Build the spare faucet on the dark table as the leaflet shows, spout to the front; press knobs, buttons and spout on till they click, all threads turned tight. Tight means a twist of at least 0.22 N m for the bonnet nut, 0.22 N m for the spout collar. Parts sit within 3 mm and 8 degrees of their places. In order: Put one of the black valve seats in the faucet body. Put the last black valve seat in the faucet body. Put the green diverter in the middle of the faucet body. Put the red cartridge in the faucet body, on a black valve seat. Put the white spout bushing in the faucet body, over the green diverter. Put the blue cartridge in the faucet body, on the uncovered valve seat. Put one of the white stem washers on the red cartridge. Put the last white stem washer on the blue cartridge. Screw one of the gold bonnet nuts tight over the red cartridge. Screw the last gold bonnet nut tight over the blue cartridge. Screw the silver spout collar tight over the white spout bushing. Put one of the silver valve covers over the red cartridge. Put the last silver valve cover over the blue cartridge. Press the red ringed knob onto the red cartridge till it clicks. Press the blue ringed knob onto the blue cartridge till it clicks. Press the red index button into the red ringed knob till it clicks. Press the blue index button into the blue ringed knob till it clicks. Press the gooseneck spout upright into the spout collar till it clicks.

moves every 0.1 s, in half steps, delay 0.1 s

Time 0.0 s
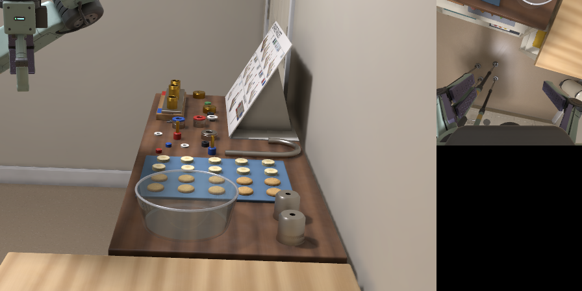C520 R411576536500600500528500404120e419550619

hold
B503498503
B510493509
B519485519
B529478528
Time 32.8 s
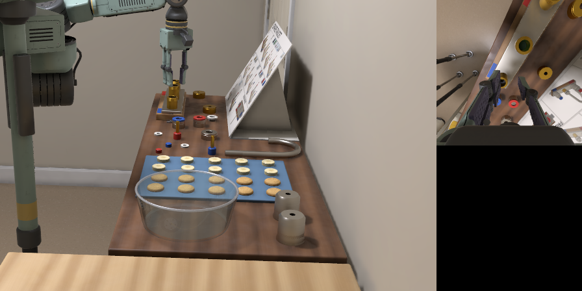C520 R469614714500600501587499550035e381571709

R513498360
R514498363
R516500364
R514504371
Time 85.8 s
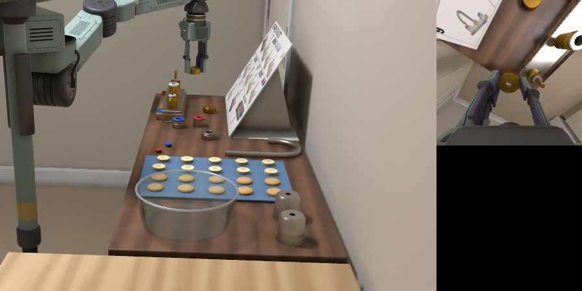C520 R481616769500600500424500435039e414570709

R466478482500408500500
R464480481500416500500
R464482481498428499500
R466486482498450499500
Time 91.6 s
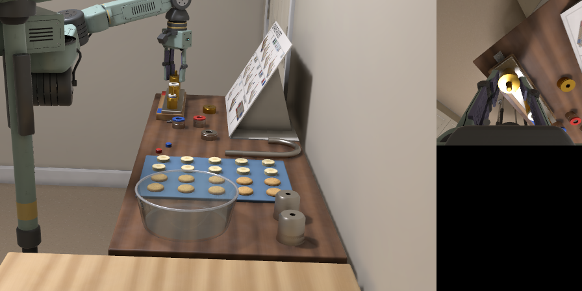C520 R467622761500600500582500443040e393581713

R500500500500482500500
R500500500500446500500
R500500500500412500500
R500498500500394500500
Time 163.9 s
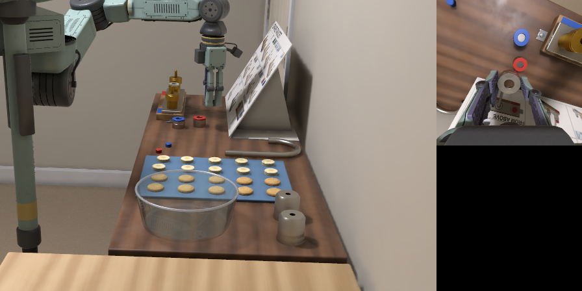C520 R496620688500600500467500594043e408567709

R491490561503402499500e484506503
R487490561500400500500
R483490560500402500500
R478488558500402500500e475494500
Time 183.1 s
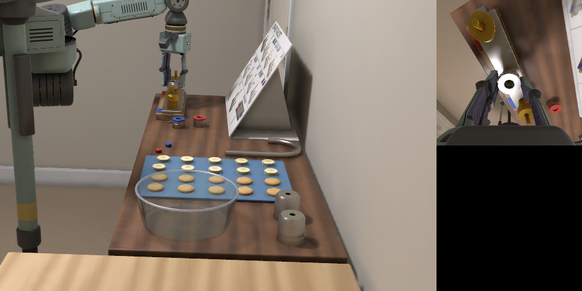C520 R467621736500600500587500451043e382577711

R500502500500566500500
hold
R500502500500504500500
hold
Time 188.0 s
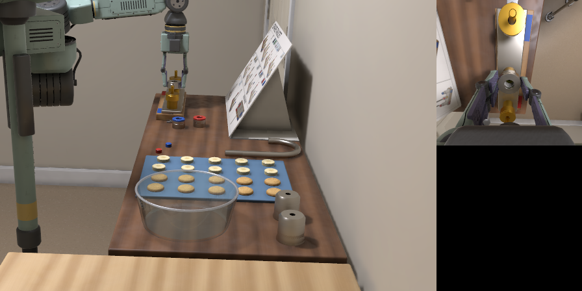C520 R467621736500600500400500505043e382572709

R500504500502612501500
R500504500502614501500
R500504500499612502500e501508503
R500504500501610503500e501492498
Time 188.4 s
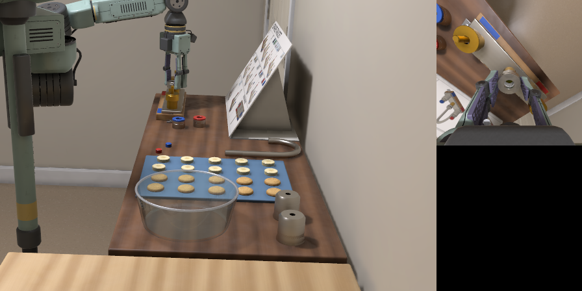C520 R467621736501600500433500574043e382577710

R500504500502612501500
R500502500500610500500
R500502500500612500500e500500500
R500502500502612501500e499490497
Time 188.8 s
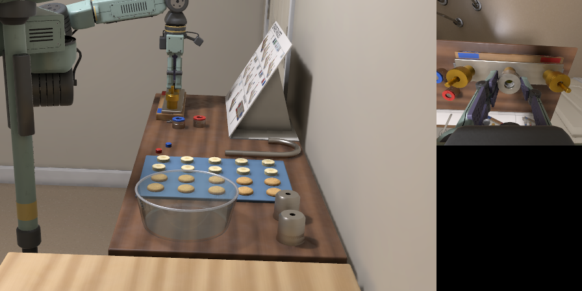C520 R467621736500600500503500600043e382577711

R500502500502610501500
R500502500502610501500
R500502500500610500500e501510503
R500502500500610500500e499490497
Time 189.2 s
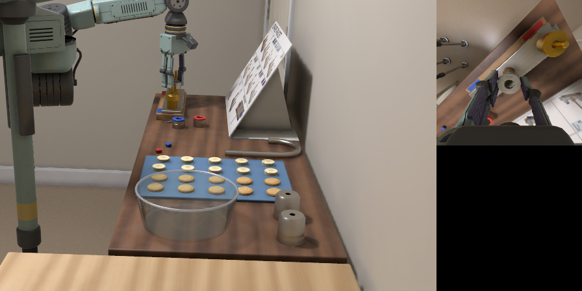C520 R467621736500600500573500568043e382577711

R500502500500608500500
R500502500500608500500
R500502500500610500500e501510503
R500502500500612500500e499490497
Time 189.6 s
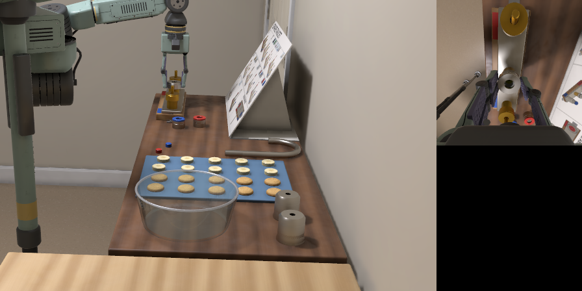C520 R467621736500600500600500498043e382577711

R500502500500610500500
R500502500500602500500
R500502500500568500500
hold
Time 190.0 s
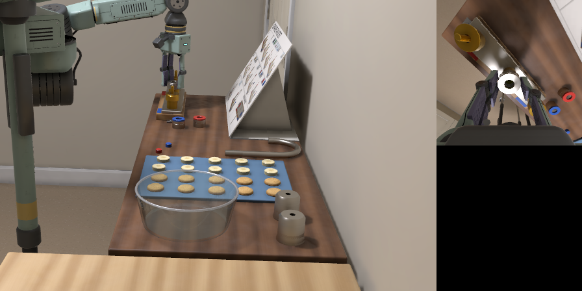C520 R467621736500600500570500429043e382578711

hold
hold
R500502500500498500510
R500502500500496500507
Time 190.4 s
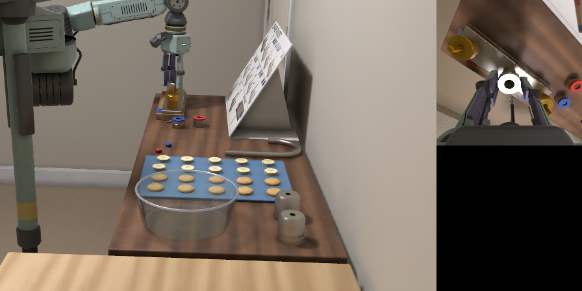C520 R467621736500600500562500421043e382578711

R500500500500492500500
R500498500500480500500
R500498500500446500500
R500500500500412500500
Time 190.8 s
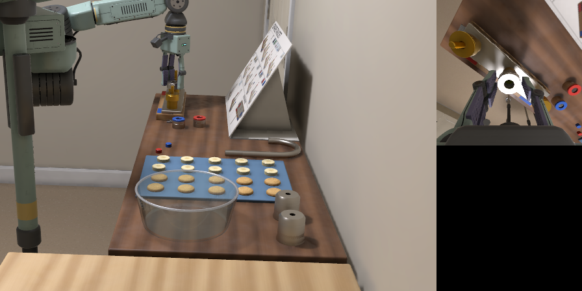C520 R467621736500600500570500428050e382578711

R500500500500392500500
R500500500500388500500
R500500500500388500500e497470490
R500500500500388500500
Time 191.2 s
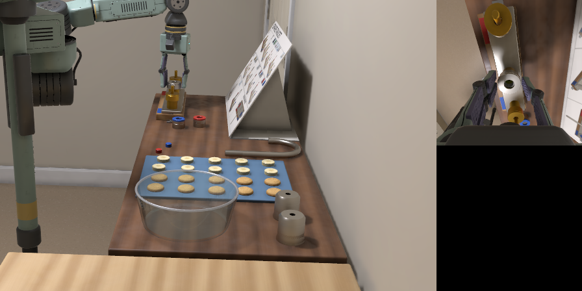C520 R467621736500600500600500496050e382574710

R498500499500390500500
R500500500501388498500
R500500500500390500500
R500498500500388500500
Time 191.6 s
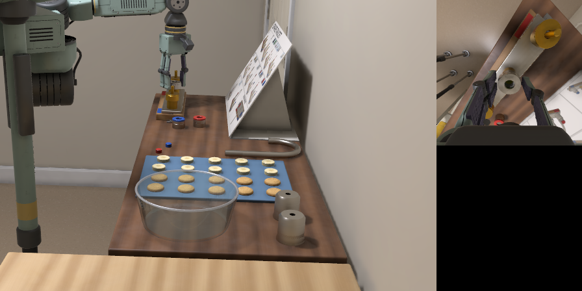C520 R467621736500600500573500568050e382569708

R500500500500390500500e500500500
R500500500501388498500
R500502500500388500500e499508502
R500498500500388500500e499506502
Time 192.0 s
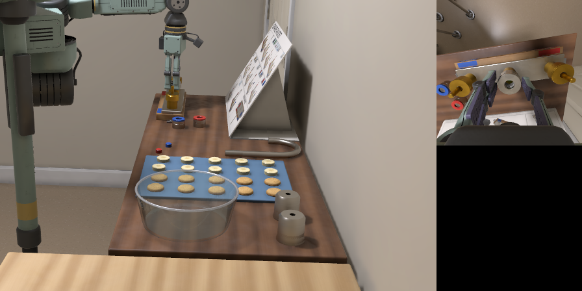C520 R467621736500600500504500600050e382567707

R503500499500388500500
R500500500500386500500e500498500
R500500500500390500500e497504501
R500500500501388498500
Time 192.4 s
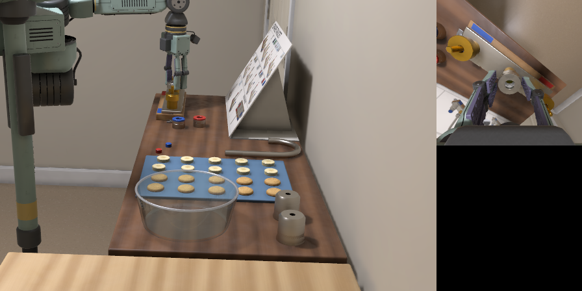C520 R467621736500600500432500573050e382566707

R500500500500388500500e498502499
R500500500500388500500e500504500
R500500500500388500500e500500500
R500500500500386500500e499504502
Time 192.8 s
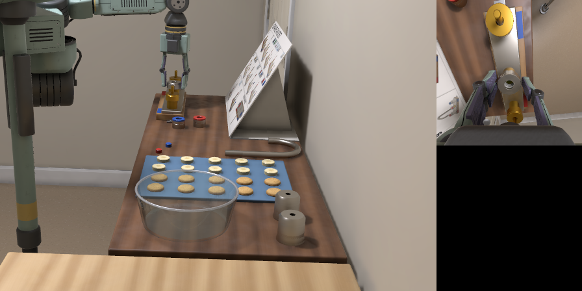C520 R467621736500600500400500502050e382567707

R500500500500388500500
R500502500500388500500e501496498
R500500500500388500500e499504502
R500500500501394498482
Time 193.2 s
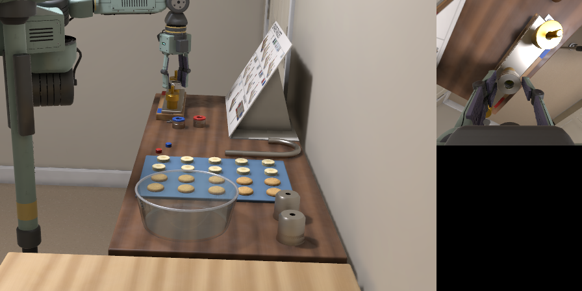C520 R467621736500600500428500430050e382566707

R500500500501434498500
R500500500500474500500
hold
R500500500500506500500
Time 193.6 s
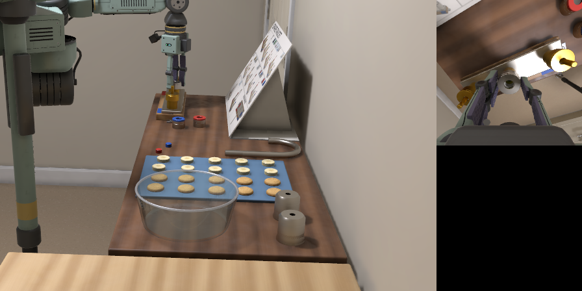C520 R467621736500600500461500408044e382566707

R500502500500520500500
R500502500500538500500
R500502500500566500500
R500502500500592500500e500530511
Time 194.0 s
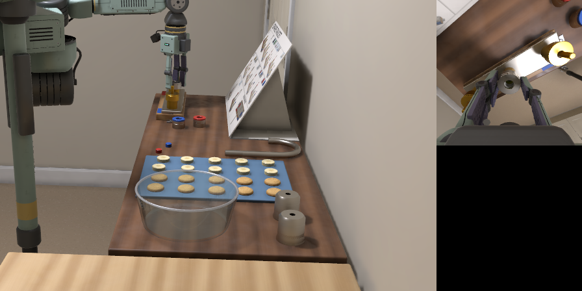C520 R467621736500600500444501417043e382566707

R500502500499606502500
R500502500499608502500
R500502500500610500500
R500502500500610500500
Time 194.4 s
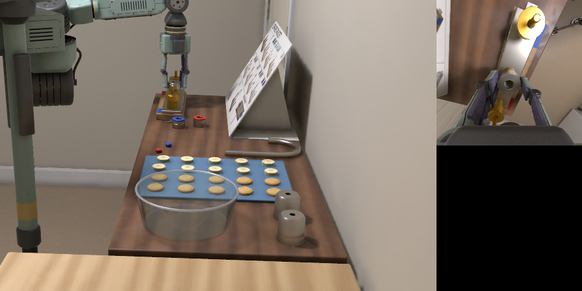C520 R467621736500600500403500477043e382572709

R500502500500610500500
R500502500499608502500
R500502500499608502500
R500502500502608501500e502502501
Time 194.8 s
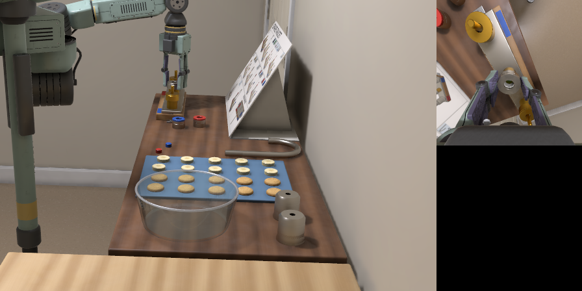C520 R467621736500600500414500552043e382576710

R500502500502610501500e499492497
R500502500502610501500
R500502500502608501500
R500502500502608501500
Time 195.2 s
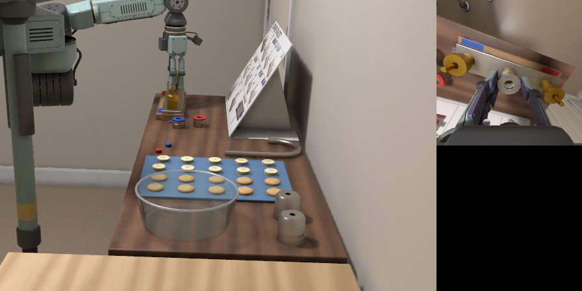C520 R467622736500600500476500597043e382577710

R501502498502608501500e501490498
R501500498502608501500
R501500498502610501500
R501500498500612500500e499508502
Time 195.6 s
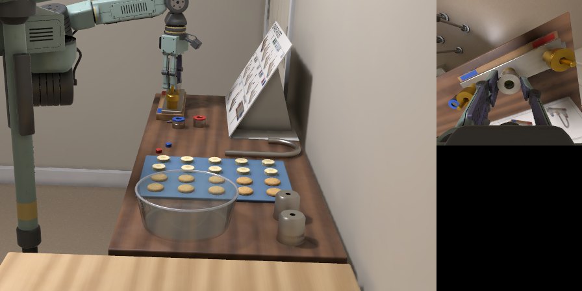C520 R467622736500600500550500587043e382577711

R501500498500610500500e497490497
R501500498500612500500
R501500498500608500500
R501500498500608500500e500502500
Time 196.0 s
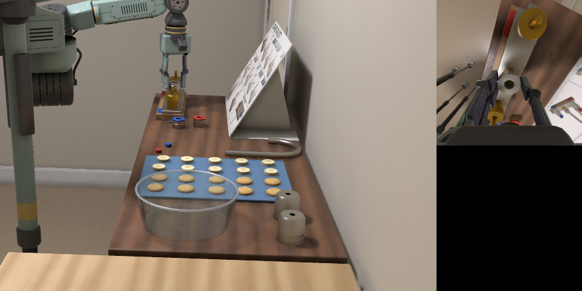C520 R467622736500600500597500526043e382577711

R501500498500612500500e498484495
R498500499500614500500
R499500502500614500500
R501500503500608500500
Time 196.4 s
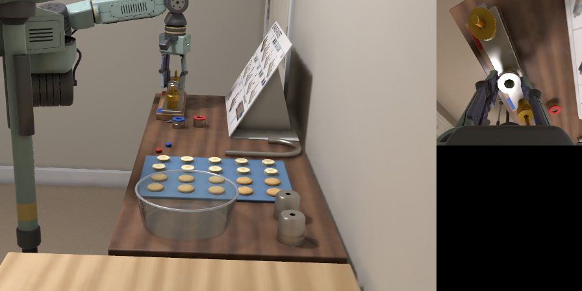C520 R467622736500600500588500453044e382577710

R498500499500572500500
R500500500501530498500
hold
hold
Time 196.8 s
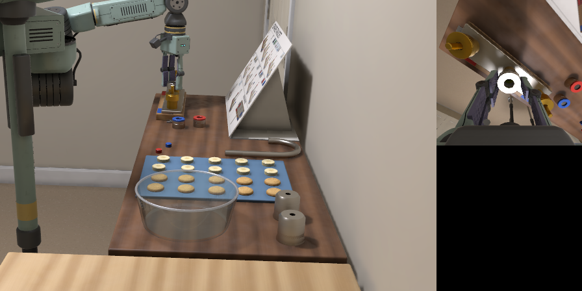C520 R467622736500600499563500422042e382579711

R503500503502502501513
hold
hold
R500500500501502498500
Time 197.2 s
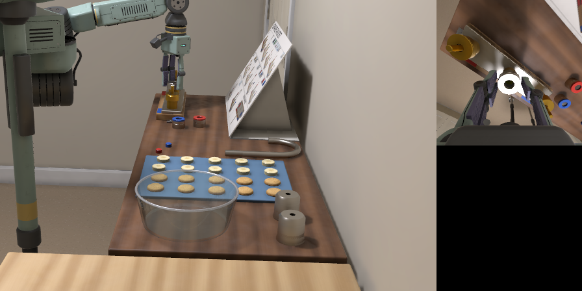C520 R467622736500600500562500422051e383579711

hold
hold
hold
R500480500
R501458496
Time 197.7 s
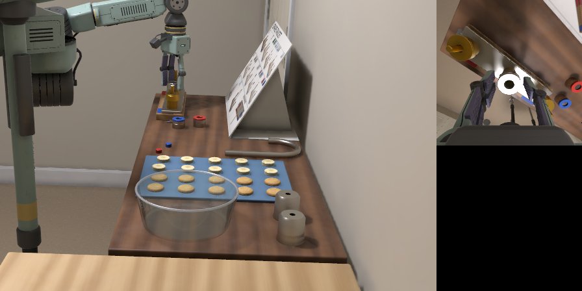C520 R467622736500600500562500421056e382579711

R505442485
R511444468500498500510
R524456438
R536468409499496502500
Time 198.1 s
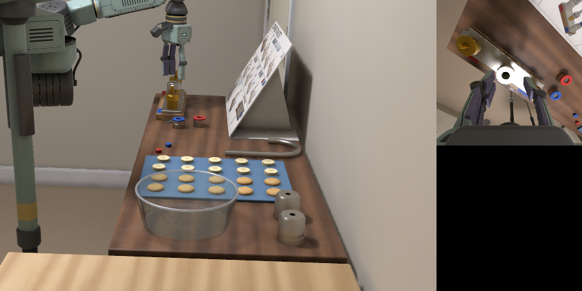C520 R468612733500600500562500422057e384574710

R544484388499494502500
R547496379500492500500e531474496
R547504372498492499500
R546504376498490499500
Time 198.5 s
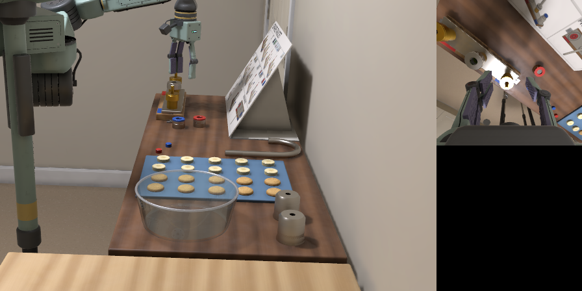C520 R477608711500600501565501424066e389569709

R548506375498488499500
R549504373498488499500
R549504373498488499500
R549504373498488499500e583484487
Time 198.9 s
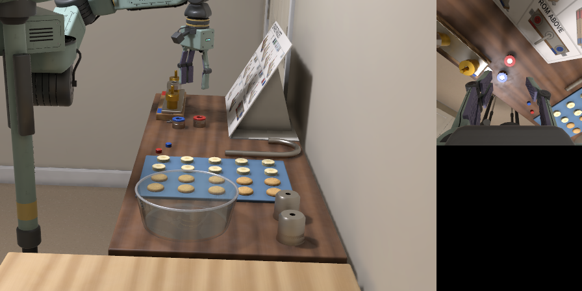C520 R486608686500600501571501429066e400564708

R548506377498488499500e594498486
R548506375498488499500e597494479
R548504377498488499500e604506475
R548504377498488499500e607508468
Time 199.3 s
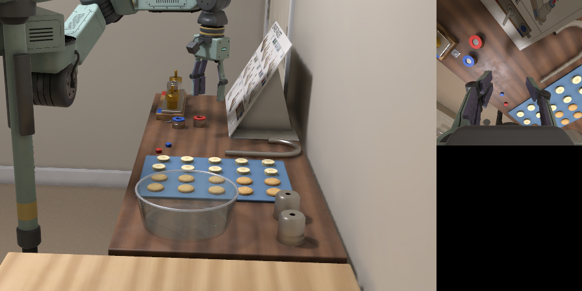C520 R496610660500600501577501436066e419561704

R548504375498488499500e607500455
R548504375501488498500e610508447
R548504375499488497500e606510440
R548506377498488499500e597500430
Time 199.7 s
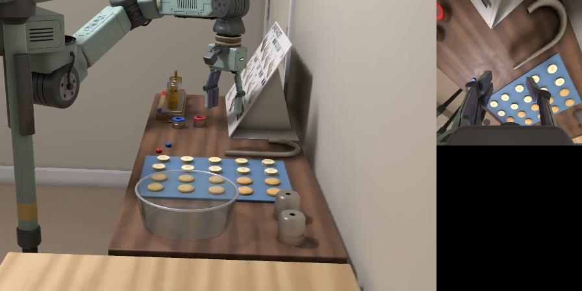C520 R506610634500600501582501443066e442562695

R548504375498488499500e591490417
R549504373499488497500e594512412
R548504375499488497500e590520407
R548506375498488499500e580514399
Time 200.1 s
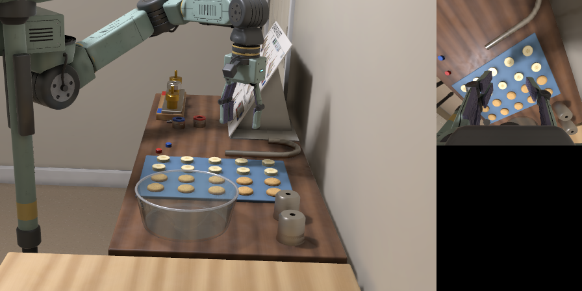C520 R516611608500600500587501450066e462562679

R548504375500488500500
R548504375499490497500
R548504375499492497500
R550506377499492497500
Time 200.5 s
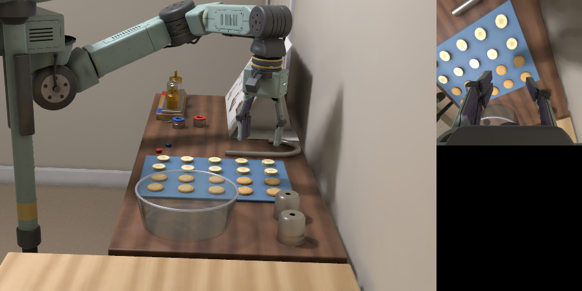C520 R524612585499600501590501457066e477564656

R548508383499494497500
R543510390499496497500
R536514409499496497500
R530516434
